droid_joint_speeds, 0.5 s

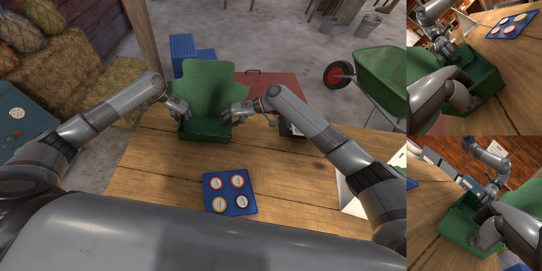R joints 36 40 -43 88 102 -61 -66, 537 -42 60, -2 32 -95, -5 95 32, 24, tips 17 28 123, 25 68 124, 6 69 124, -13 40 64. L joints 28 49 -35 96 88 -72 -60, 526 173 51, 0 -1 -100, 1 100 -1, 3, tips 17 -36 123, 24 -56 123, 6 -56 122, -14 -43 56. Torso joints 716. Base. Head 9 59. Camera 115 9 635, 51 8 -86, 15 -99 0

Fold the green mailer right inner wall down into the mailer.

[-0.09, -0.04, 0.14, -0.10, 0.19, -0.06, -0.24, 0.94, 0.001, 0.002, 0.000, -0.002, -0.005, 0.000, 0.000, -0.005, 0.000, 0.000, 0.002, -0.001, 0.00, 0.00, 0.00, 0.00, 0.00, 0.00, 0.00, 0.99, 0.000, 0.000, 0.000, 0.000, 0.000, 0.000, 0.000, 0.000, 0.000, 0.000, 0.000, 0.000, 0.000, 0.000, 0.000, 0.000, 0.00, 0.00]
